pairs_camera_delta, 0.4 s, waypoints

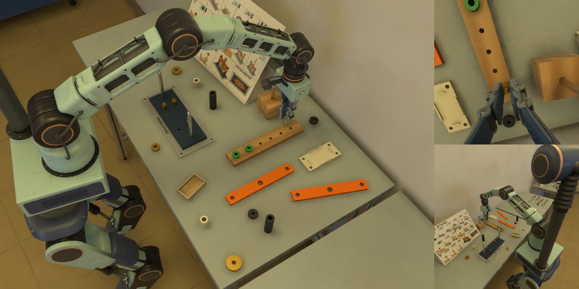R 220 -93 1411, 1 58 81, -49 -70 51, 13. Base. Camera 1168, -1 -59 -81

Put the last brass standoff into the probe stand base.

position x=-135 y=-39 z=-23 rotation rx=-0.2 ry=+4.4 rz=+6.6 grip=-6
